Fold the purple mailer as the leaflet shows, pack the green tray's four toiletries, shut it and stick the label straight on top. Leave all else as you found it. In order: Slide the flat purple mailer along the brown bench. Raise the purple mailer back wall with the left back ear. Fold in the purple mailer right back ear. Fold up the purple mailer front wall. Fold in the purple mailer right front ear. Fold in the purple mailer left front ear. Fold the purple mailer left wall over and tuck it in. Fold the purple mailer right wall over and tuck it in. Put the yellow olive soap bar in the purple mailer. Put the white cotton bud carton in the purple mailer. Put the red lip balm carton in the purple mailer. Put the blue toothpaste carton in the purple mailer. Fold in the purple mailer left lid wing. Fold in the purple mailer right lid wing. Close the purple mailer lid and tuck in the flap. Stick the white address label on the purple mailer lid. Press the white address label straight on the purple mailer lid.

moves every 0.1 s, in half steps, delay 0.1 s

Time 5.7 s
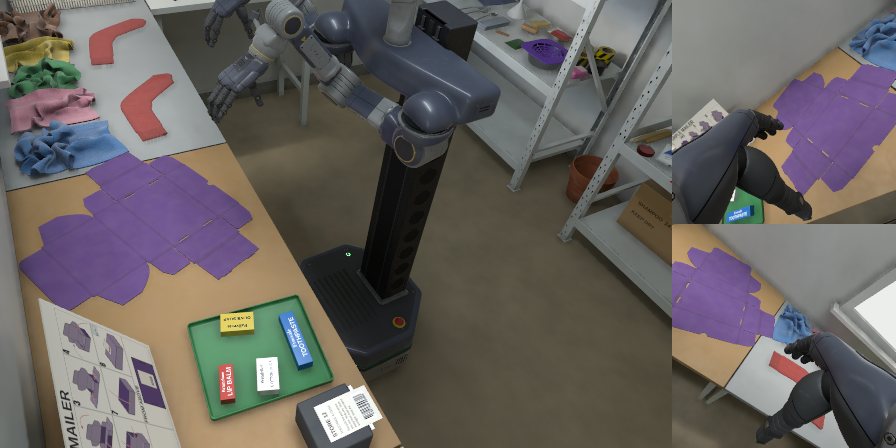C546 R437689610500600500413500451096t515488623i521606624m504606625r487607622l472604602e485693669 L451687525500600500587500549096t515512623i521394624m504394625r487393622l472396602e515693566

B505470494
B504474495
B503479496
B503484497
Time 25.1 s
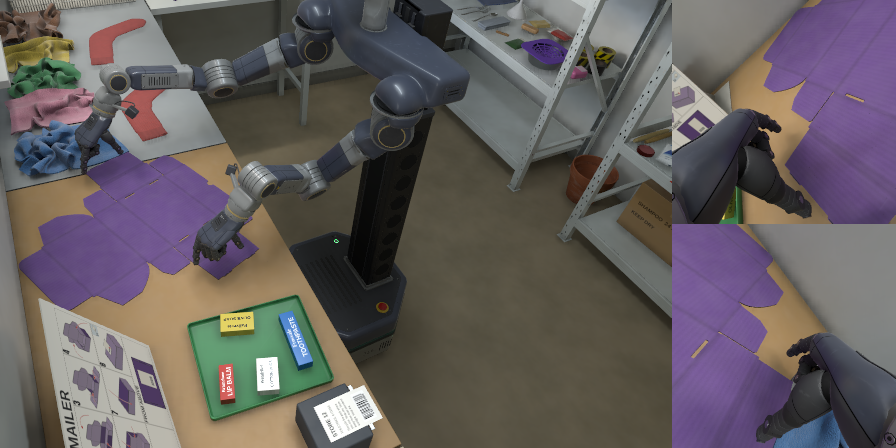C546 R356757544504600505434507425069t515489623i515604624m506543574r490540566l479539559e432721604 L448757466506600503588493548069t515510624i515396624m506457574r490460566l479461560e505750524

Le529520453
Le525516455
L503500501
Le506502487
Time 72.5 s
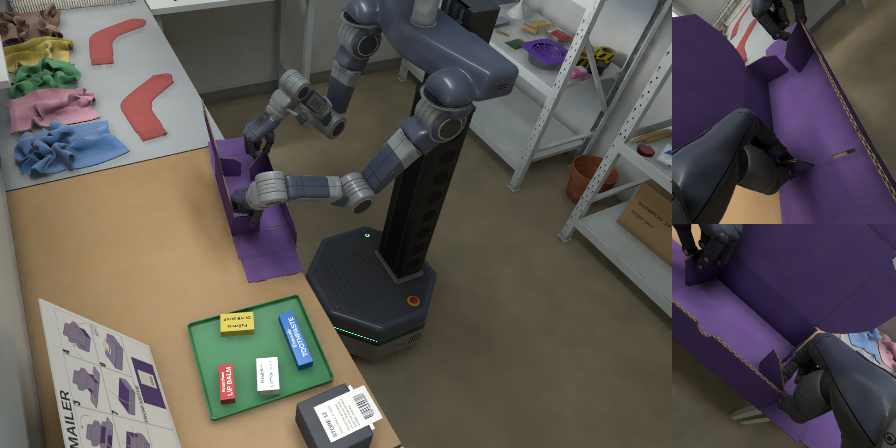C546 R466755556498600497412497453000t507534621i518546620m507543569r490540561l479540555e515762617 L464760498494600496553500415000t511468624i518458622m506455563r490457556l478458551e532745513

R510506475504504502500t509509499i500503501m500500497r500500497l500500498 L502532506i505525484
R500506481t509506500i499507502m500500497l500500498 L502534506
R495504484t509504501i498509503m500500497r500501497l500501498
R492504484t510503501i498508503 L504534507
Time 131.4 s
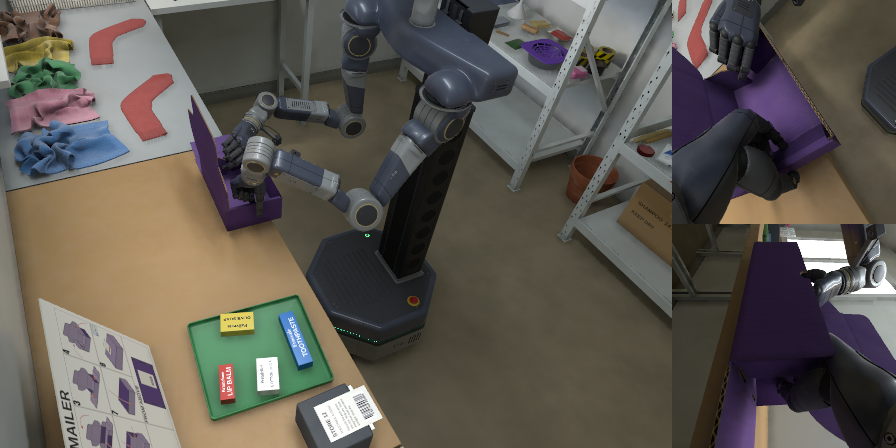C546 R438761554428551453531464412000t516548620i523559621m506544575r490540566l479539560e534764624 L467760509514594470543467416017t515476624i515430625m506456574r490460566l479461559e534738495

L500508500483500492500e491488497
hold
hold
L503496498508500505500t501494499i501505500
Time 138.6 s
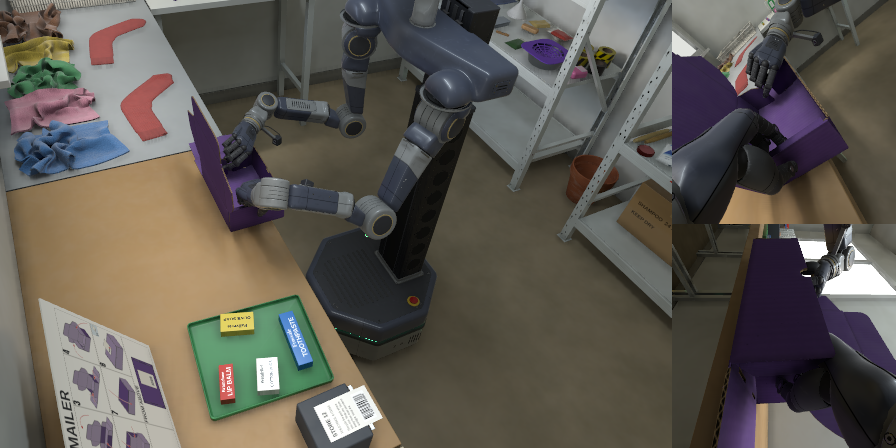C546 R439760554428551453531464412000t516548620i523559621m506544575r490540566l479539560e534764624 L468758507493599513545514412000t518464623i521445623m507453561r490457556l478458551e544746495

L501526502t505471485i499517491
L501530502t501474488i500520489
hold
hold
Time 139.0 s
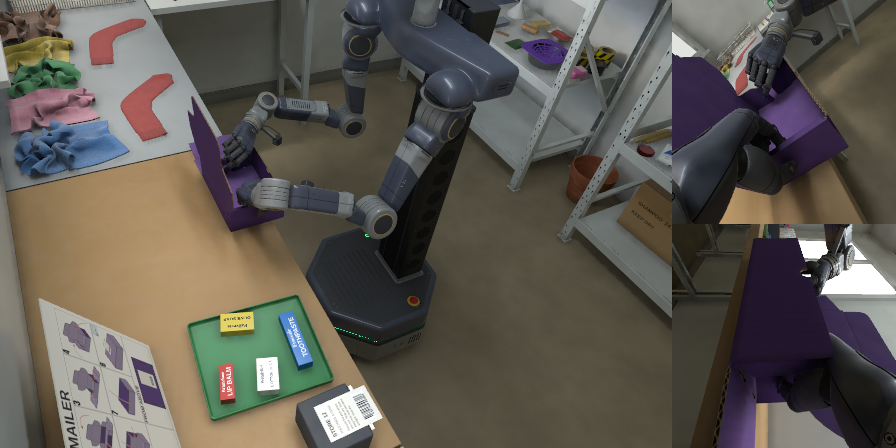C546 R439760554428551453531464412000t516548620i523559621m506544575r490540566l479539560e533764624 L468759507493599512545514412000t518464623i517446623m507453561r490457556l478458551e544746495

R502504499t503513494i498487494 L499530503
R503498501t501504498i499495498 L501532502
R503496501t500499500i500501500 L501534502
Rt500498500i501502501
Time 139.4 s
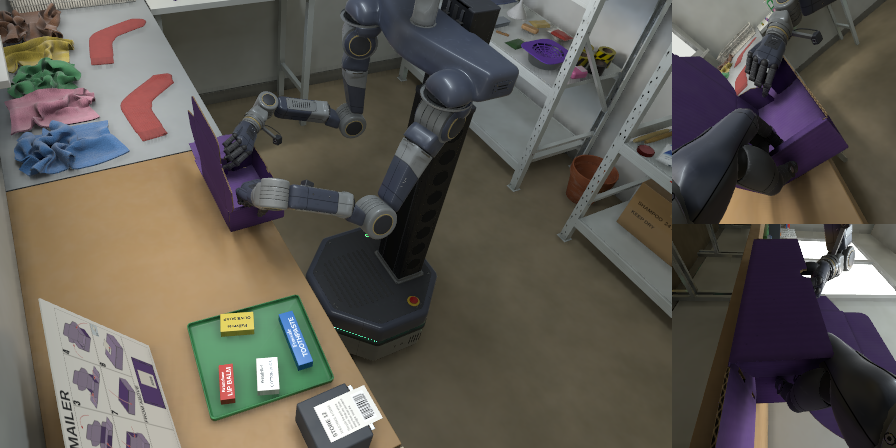C546 R439760554427550453532464412000t516545621i523561622m506544575r490540566l479539560e534764624 L468759507493599512544514412000t518464623i517446622m507453561r490457556l478458551e544746495

Rt500498500i501503501 L501534502
R501498502t500497500i501504501
R510488508t499476503i498517503
R520474516499502498500t499473503i496520503
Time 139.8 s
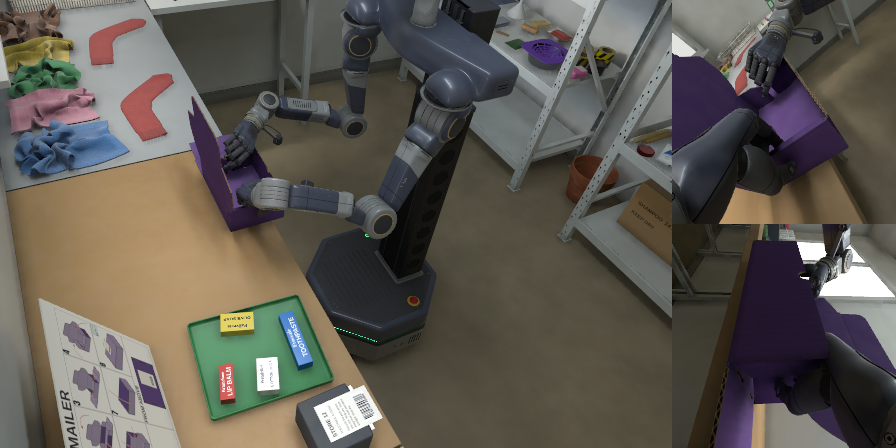C546 R441758555427549452532463413011t515532623i523572625m506544575r490540566l479539560e535764624 L468759507493599512544514412000t518464623i517446622m507454561r490457556l478458551e544746495

R526462529497502492500t499477502i494515502
R528456539497502485500t500488500i496505500
R532450549496504479500i496499500 L501536502
R531448559494506473500t500497501
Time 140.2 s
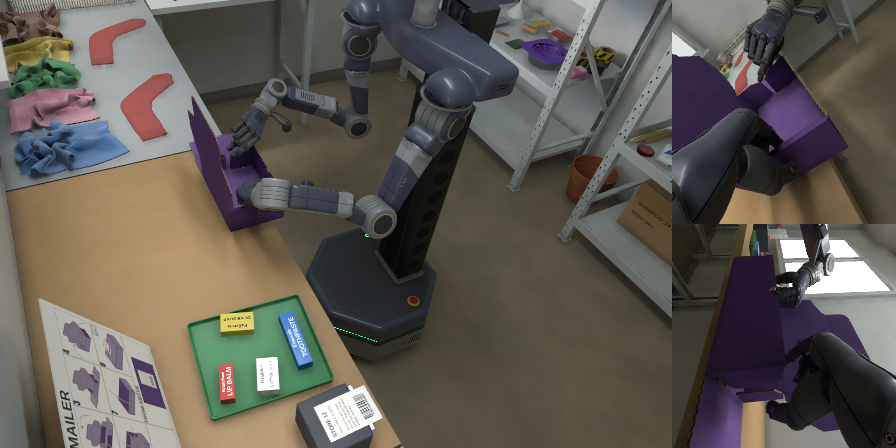C546 R448748565432556453525457413033t515515624i516581626m506544575r490540566l479539560e539763623 L468759507493599512544514412000t518464623i517446622m507454561r490457556l478458551e544746495

R521464561495506467500t500498501
R504488562496508462500
R489512567498510456500
R479530574499512451500
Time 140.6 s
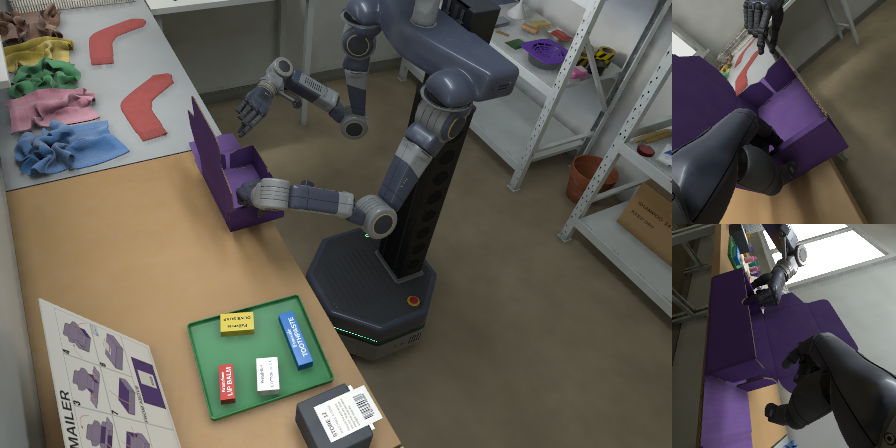C546 R450746578446571455508451413034t515513625i516580626m506544575r490540566l479539560e534764623 L468759507493599512544514412000t518464623i517446622m507454561r490457556l478458551e544746495

R472540578499512448500
R470542579498512446500
R472542581498512446500
R472542581499514448500
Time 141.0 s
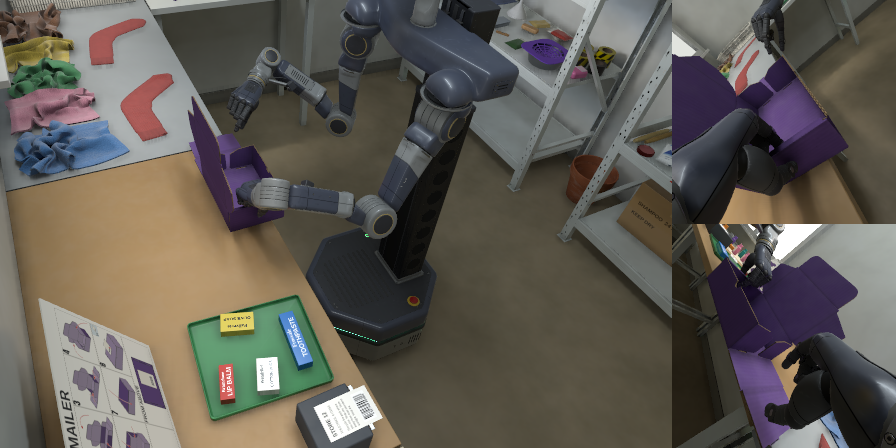C546 R445757598477588457477453415034t515513625i516580626m506544575r490540566l479539560e523763626 L468759507493599512545514412000t518464623i517446622m507454561r490457556l478458551e544746495

R472542578499514448500
R474542574500512450500
R475540564500510457500
R478538548497506466500
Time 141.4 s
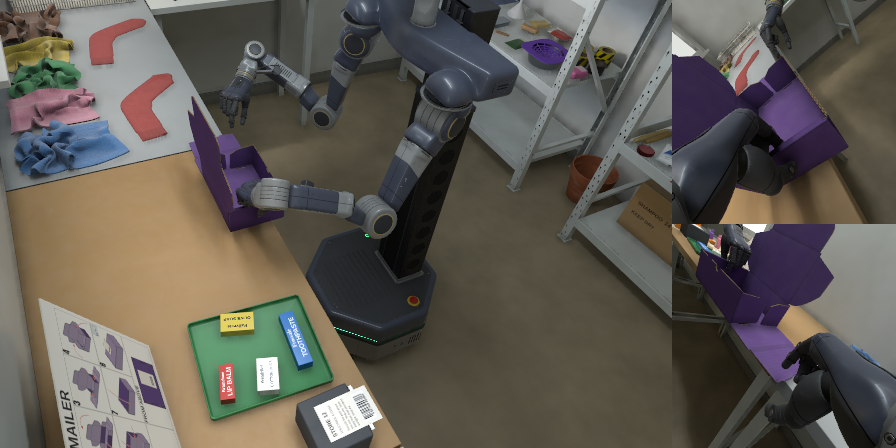C546 R441765612503590457457463418034t515513625i516580626m506544575r490540566l479539560e511760631 L468759507493599512545514412000t518464623i517446622m507454561r490457556l478458551e544746495

R483544521492502477500
R485552495488498486500
R490550480488496493500 L501536502
R495538477491496497500
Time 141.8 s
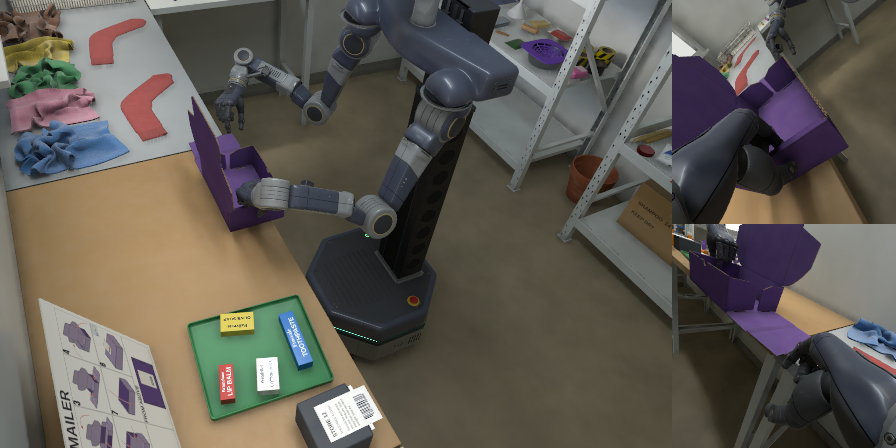C546 R438775613515585450453462420034t515513625i516580626m506544575r490540566l479539560e508759632 L468759507493599512545514412000t518464623i517446622m507454561r490457556l478458551e544746495

R504520473494498499500
R510502472
R507482478
R503468486500498500500i500502500
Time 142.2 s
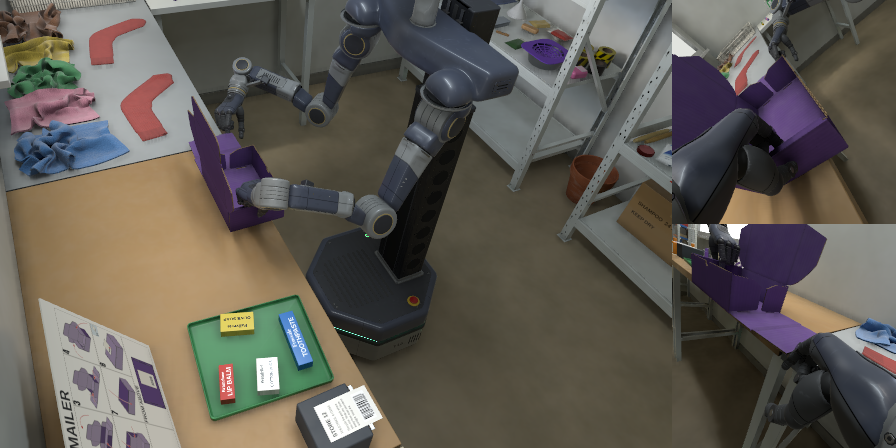C546 R440775609515584448453460422032t515513625i515577626m506544575r490540566l479539560e510760631 L468759507493599512545514412000t518464623i517446622m507454561r490457556l478458551e544746495

R500462486501492502500
R495458482501488504500i500503500
R490454473495478508500i500503500
R485454467492468510500
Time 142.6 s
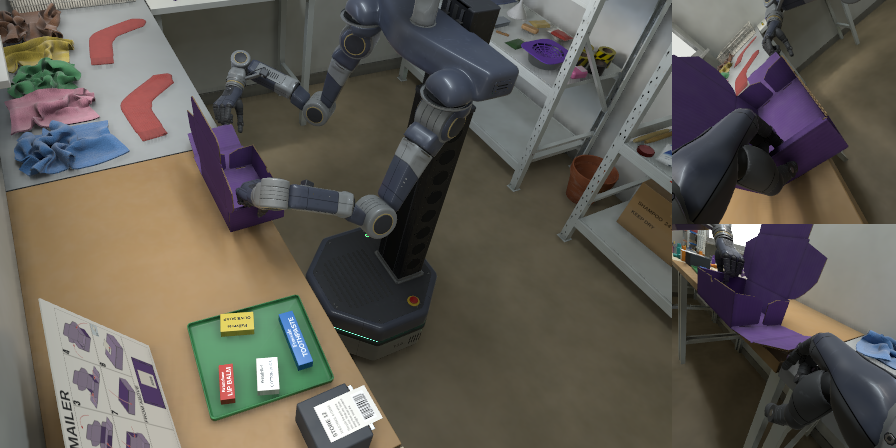C546 R439766605517584448462457418033t515513625i515579626m506544575r490540566l479539560e505758631 L468759507493599512545514412000t518464623i517446622m507454561r490457556l478458551e544746495

R481458464491466508500i500503500e446474516
R482466469492472505500e454474518
R489482483494484502500e473484510
R497494492e491496504
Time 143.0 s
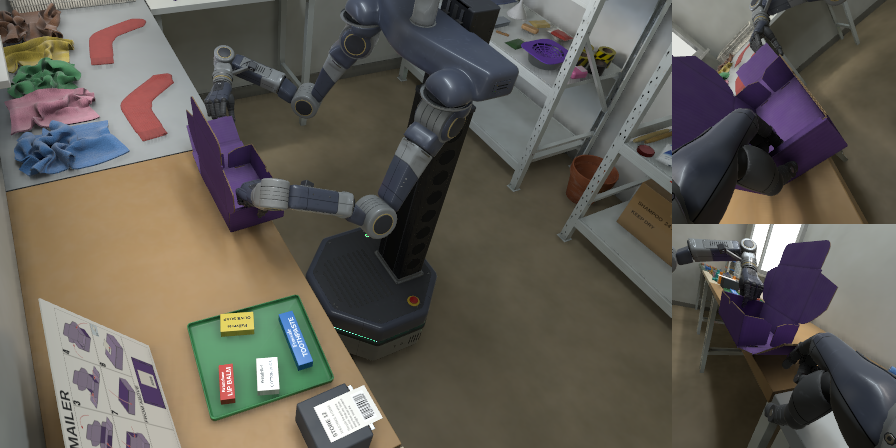C546 R436759600524581447480451415034t515513625i515581626m506544575r490540566l479539560e496753634 L468759507493599512545514412000t518464623i517446622m507454560r490457556l478458551e545746495

Ri501501499
hold
hold
hold
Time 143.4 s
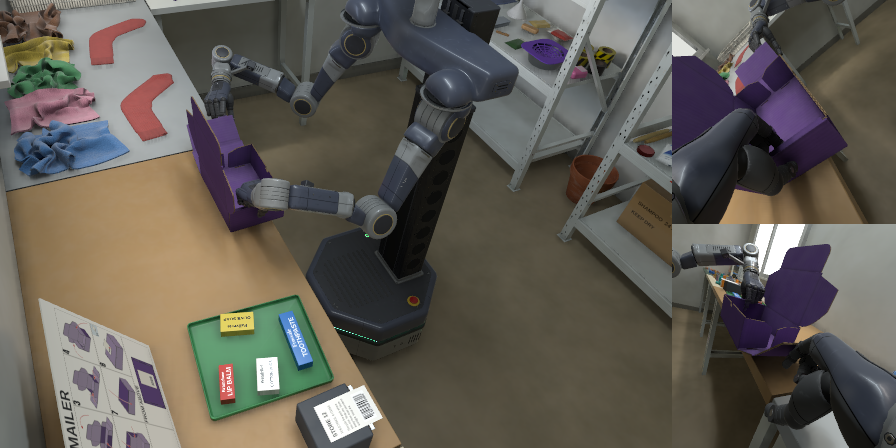C546 R436759599525581447480450415034t515513625i516581625m506544575r490540566l479539560e496754634 L468759507493599512545514412000t518464623i517446622m507454560r490457556l478458551e544746495

R497504499i500500501
R496504498
hold
hold
Ri499500500
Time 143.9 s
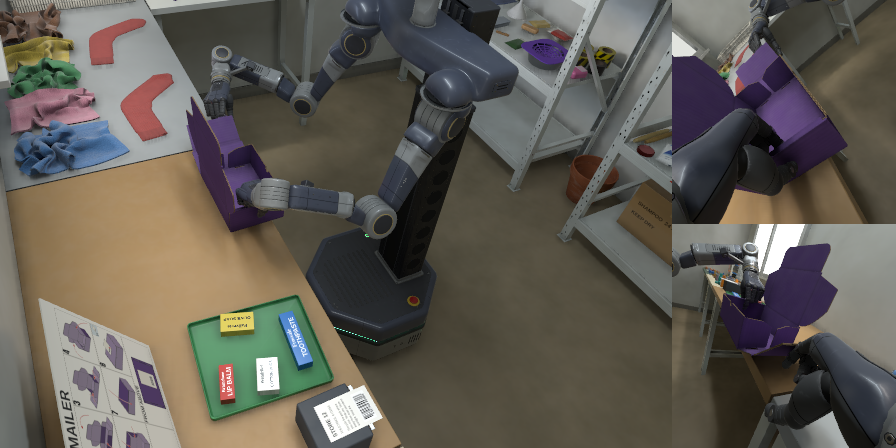C546 R436759599524581447480450416034t515513625i516581626m506544575r490540566l479539560e496753634 L468759507493599512545514412000t518464623i517446622m507454560r490457556l478458551e544746495

hold
R497494488498494504500t500508500i499492500
R492482474493486507500t500503499i500497499e484488508
R489470457488480510500t501514498i502486498m500500498r500501498l500500498e474480515
R488460446484474513500t502526494i503476494m500500497r500500497e463474510
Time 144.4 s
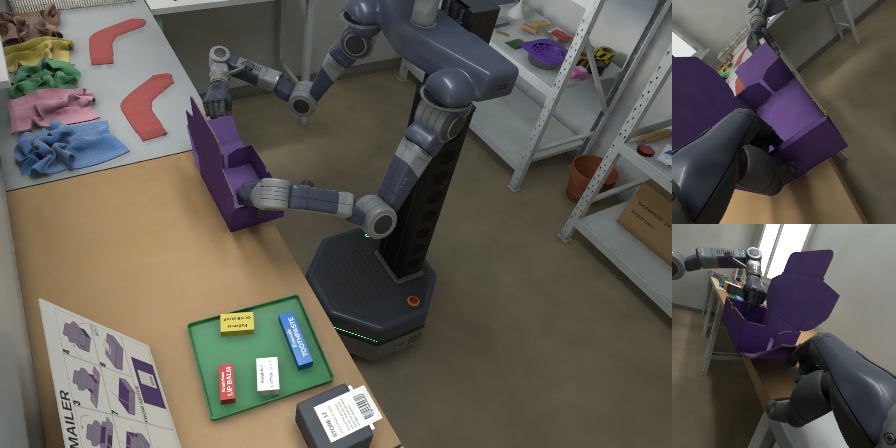C546 R435757596525580445488446416026t515518624i515575625m507544574r490540566l479539560e492751636 L468759507493599512545514412000t518464623i517446622m507454560r490457556l478458551e544746495

R493456438483470514500t503532490i504470490m500500497r500500497l500500497e459474496
R499458433482472516500t502526491i503477491m500500497r500500497e464476492
R506466432482474516500t498484505i497518506m500500502r500500502l500500502e475482490
R511476433485478514500i497523507r500500502l500500502e481488482
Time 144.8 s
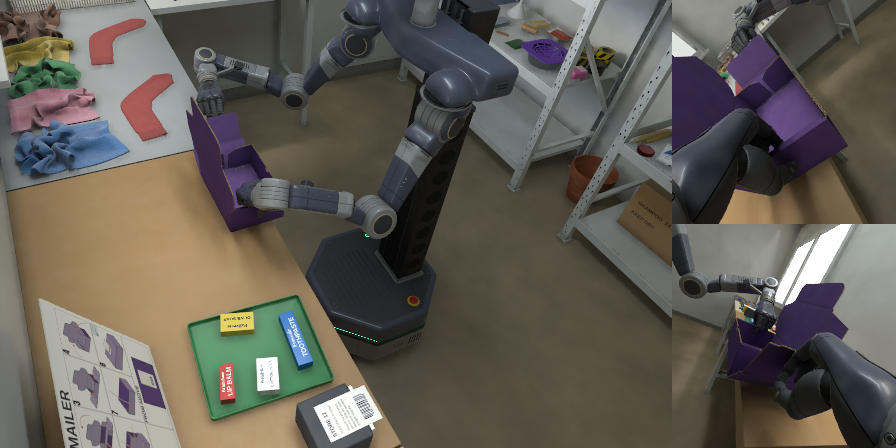C546 R434747582529575441512436424000t516541619i517552620m507544571r490540563l479540557e485746635 L468759507493599512545514412000t518464623i517446622m507454560r490457556l478458551e544746495

R513488436486482512500i497524505e488494474
R514498441487486509500i499515502m500500501r500500501l500500501e495500474
R514510448489490505500r500500501
R515516457489492502500i499504500
